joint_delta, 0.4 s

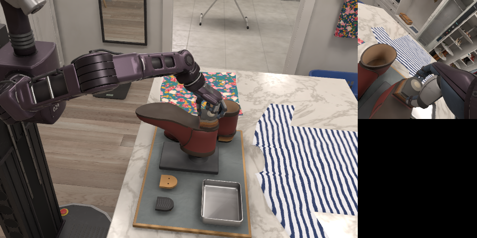R joints 121 13 -123 80 -90 55 -112, 613 -7 1118, 0 0 -100, 100 1 0, 45, tips 13 11 105, 21 68 105, 5 68 105, -8 33 49, -18 34 44. Torso joints 694. Base. Camera 585 -879 1752, -6 79 -61, 99 11 4

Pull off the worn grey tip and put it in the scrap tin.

R504500505495508507490485t504543484i496474494m500478493r500501499l500500499
